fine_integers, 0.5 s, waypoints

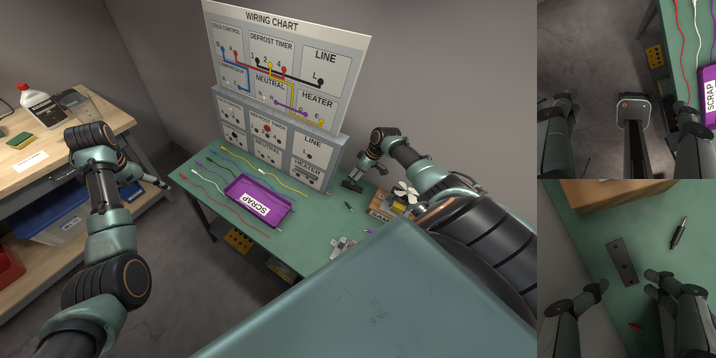R 405 -643 920, 8 6 -100, -20 98 4, 48, tips 0 -33 145, 12 32 146, -12 32 146. L 619 117 1078, 0 0 -100, 0 -100 0, 126, tips 0 75 145, 12 -74 147, -12 -74 147. Base. Camera 119 -41 1621, 53 -31 -79, -51 -86 0
40501,-64314,92023,-3111,30377,718,4783,0,-3295,14544,1152,3195,14636,-1152,3201,14645,61893,11656,107836,-31394,-2,34,12610,0,7514,14544,1151,-7408,14653,-1152,-7408,14653,0,0,0

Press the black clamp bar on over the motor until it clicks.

40185,-64512,91041,-8203,30296,14,4802,0,-3306,14540,1151,3208,14629,-1151,3229,14635,61875,11663,107839,-31407,-4,27,12610,0,7516,14543,1151,-7410,14652,-1152,-7410,14652,-4,4,1
